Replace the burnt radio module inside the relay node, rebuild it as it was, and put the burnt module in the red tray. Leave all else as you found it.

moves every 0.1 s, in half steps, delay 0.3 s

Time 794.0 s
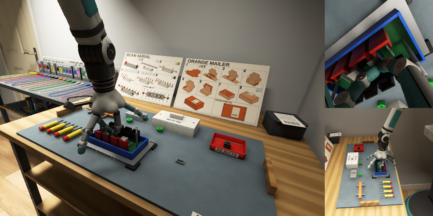C522 R463569363506599512543487589158t500382628i507499645m568594630r431594630l493499645e447422302

R500524494
R500514494
R500500494
R500484494
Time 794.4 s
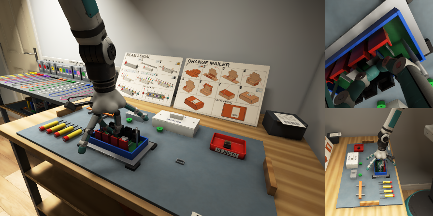C522 R463569363506599512543487589158t500382628i507498645m568594630r431594630l494498645e448422302

R500468494i502503500l497501500
R500454494i496509496l502504496
R500446496i495507496l504503496
R501450497l502501499
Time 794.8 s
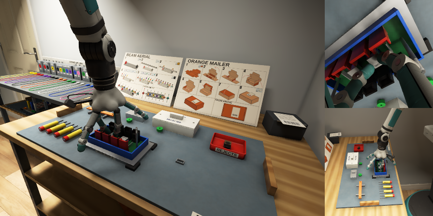C522 R463567363505599511544488589158t500382628i515489651m568594630r431594630l485493651e447421301

R502460499i499499500
R502474499
R502486499l501500500
R501494497
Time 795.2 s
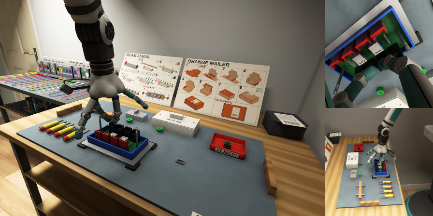C522 R463556363505599511543488589158t500382628i510498646m568594630r431594630l489497647e446415295

hold
hold
R501492497t500520514i525492508m486481515r514481515l475492508
R501484497t500533519i577475500m481474517r519474517l423475500
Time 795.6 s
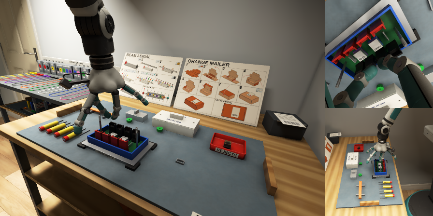C522 R463554363505599511543488589158t500382628i510497647m568594630r431594630l490497647e445413293

R501476497t500532515i598468480m482475514r518475513l402468480
R503470501500502500500t500522506m488483505r513483505
R504474509500512500500t500514501m492488501r508488501
R507482523498522501500t500512500m493490500r507490500
R512490543497538503500t500511500m493491500r507491500
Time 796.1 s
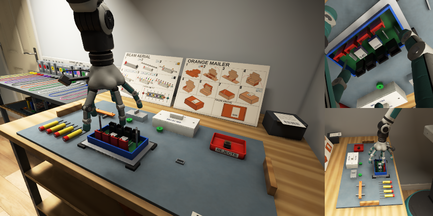C522 R463551363505599511544488589158t500412646i575476652m552572645r448572646l426476652e445412291

R516496558497554503500t500507500m493491500r507491500
R517502568497564503500m493491500r507491500
R520508576497568503500t500504500m493491500r506491500
R521518578498570505500t500506500m494491500r506491500
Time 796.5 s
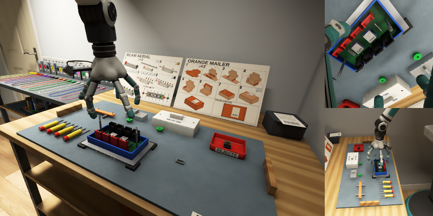C522 R465547369506599509559489580126t500429647i612464630m542557647r458557647l388464630e445413292

R521528578500572504500t500508500m493491500r507491500
R521532578500572504500t500509500m493491500r507491500
R520532576500572506500t500508500m493491500r507491500
R520532574502570506500t500508500m493491500r507490500
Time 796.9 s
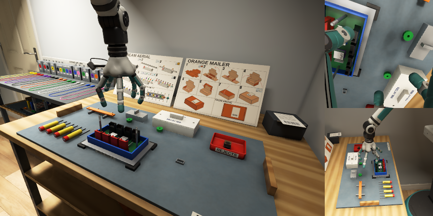C522 R469549385506600502591494542104t500435647i613463629m534547647r466547647l388464629e447424305

R521530571503566503500t500509500m493490500r507490500
R518528558503554503500t500510500m493490500r507490500
R512524543503540503500t500511500m493490500r507491500
R507518525503524501500t500511500m493490500r507491500
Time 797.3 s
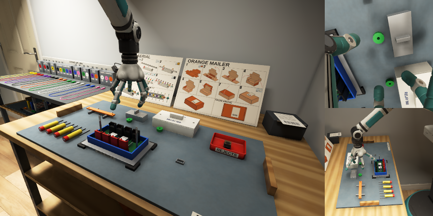C522 R473557402502600499599498488079t500446647i613463629m526536647r474536647l388464629e451443317

R504514511503512501500t500511500m493490500r507490500
R503510501t500511500m497495500r503495500
R501506497t500511500m497496500r503496500
Rt500511500
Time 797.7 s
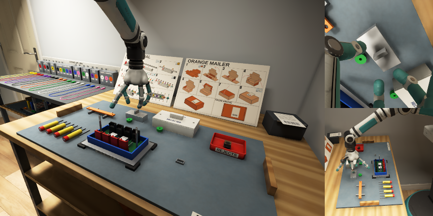C522 R475563413500600499590500457051t500459647i613463629m517524647r482525647l388464629e453457323

Rt500505498m496495498r504495498
R501498497t500515492i496501504m491487492r510487492l502500502
Rt500503500i500500499m500501500r500500499l499499500
Rt500504499i499500501m499498499r502498499l501500501
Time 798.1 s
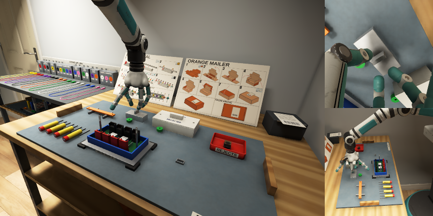C522 R475564413500600500590500456032t500473647i613463629m513518647r487519647l388464629e453459323

Rt500509495i498501502m496494496r504494496l505502505
Rt500497502i503499497m503504502r497504502l499500499
Rt500494504i503499497
R501500497l496499496
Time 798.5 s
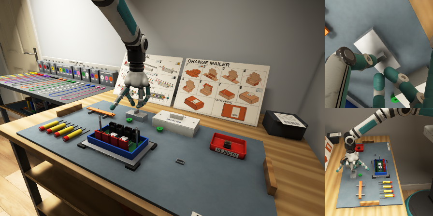C522 R475564413500600500590500456018t500481644i610464632m510513645r491513644l387463629e453459323

R501508497i503499497l497499497
R501516497l497499497
R501522497r499501501
R502522499
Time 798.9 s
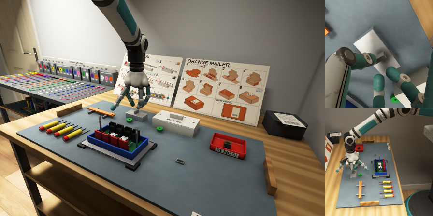C522 R475565413500600500590500456024t500479646i611464631m512516646r488516646l389464631e453459323

R501516497
R501510497
R501504497
hold
